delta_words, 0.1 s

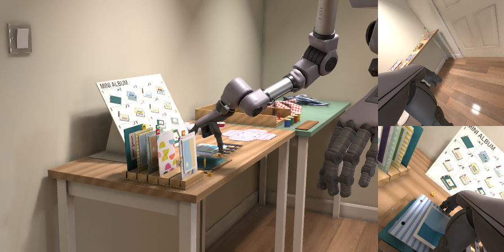R 60 384 1609, 0 100 2, -89 -1 45, 96, tips 15 -9 124, 26 102 125, 5 102 126, -12 42 56, -28 39 51. L 241 200 665, 0 100 0, 88 0 48, 96, tips 15 12 123, 26 -105 124, 5 -106 125, -16 -106 122, -40 -102 103. Base. Camera 439, 0 19 98, 100 -1 0

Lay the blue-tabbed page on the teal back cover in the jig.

R left 4 down 3 near 6 close 15t500513503i499490501m500496500r500501500l500501500 B500500500
